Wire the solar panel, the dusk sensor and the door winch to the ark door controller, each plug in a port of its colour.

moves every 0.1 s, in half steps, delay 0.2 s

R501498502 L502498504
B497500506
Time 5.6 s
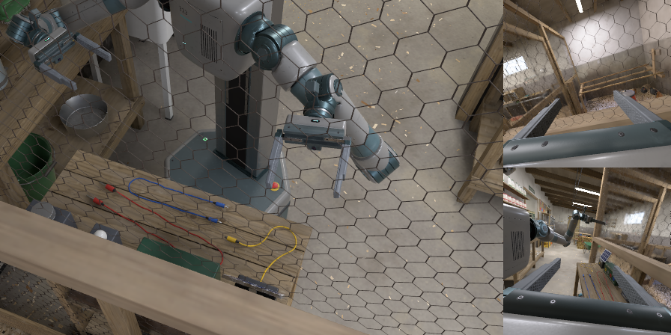C554 R403775523584507446446500416128e344821627 L537733401477507403404516524128e599798471

B489499520
B479498539
R506496508 B471497554
L507494510 B467496560
B469496557
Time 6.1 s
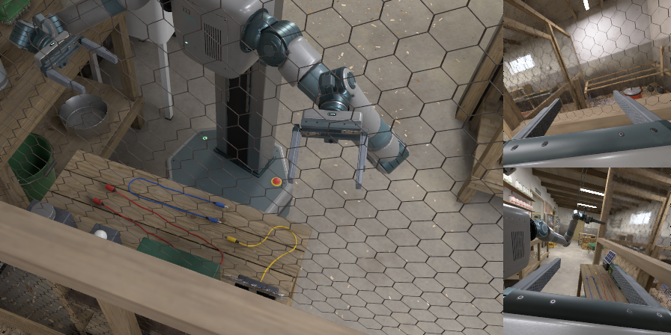C554 R414775521589507454454500411128e346821619 L559733411486507401402516515128e615798487

B475497546
B485499529
hold
hold
hold
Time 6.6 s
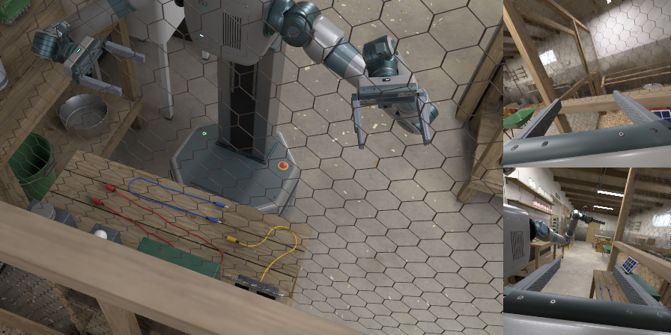C554 R431774521594507467467500406128e350821608 L590733432500507400401516501128e634798514

hold
hold
hold
hold
hold
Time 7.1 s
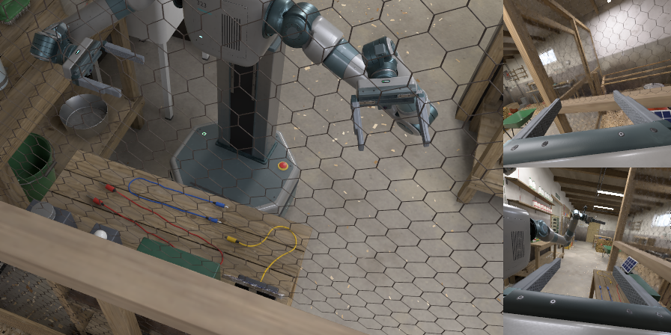C554 R431774520594507467466500406128e349821608 L589733431500507400401516501128e634798514

hold
hold
hold
R507506497502500504483
R518518486503500507465
R535538470504500515500
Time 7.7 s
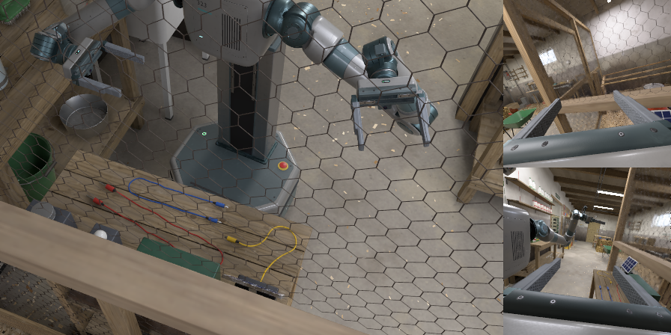C554 R430775520594507466466500406126e349821608 L589733431500507400401516501128e634798514

R550556454507500521483
R567574438510502528500
R578586427512502534484
R583594421511502536500
R585594420512502538500
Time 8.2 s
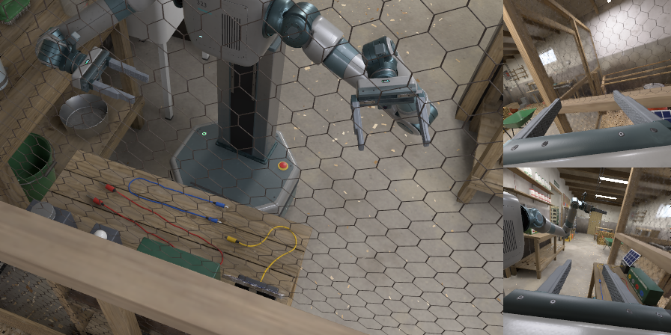C554 R440785511592521467466500406063e351819596 L589733431500507400401516501128e634798514

R578588427511502536500
R569576438512502532500
R550558454508502525500
R534540468504502515500
R517520484502502510500
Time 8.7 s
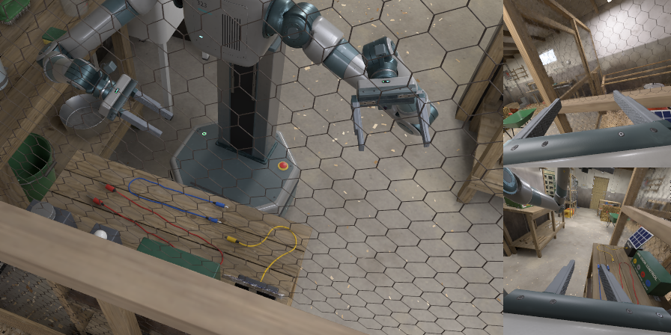C554 R456803495584546470466501406060e358815574 L589733431500507400401516501128e634798514

hold
R500500500
R499498503500500500500
hold
R499498503
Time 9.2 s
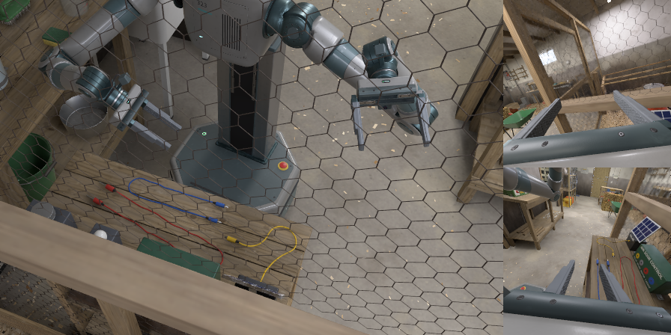C554 R459807492581551470465500406060e360815571 L589733431500507400401516501128e634798514

hold
hold
hold
hold
R498496505
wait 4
R507508497501500502482
R516518487502500504466
R535536470504500509500
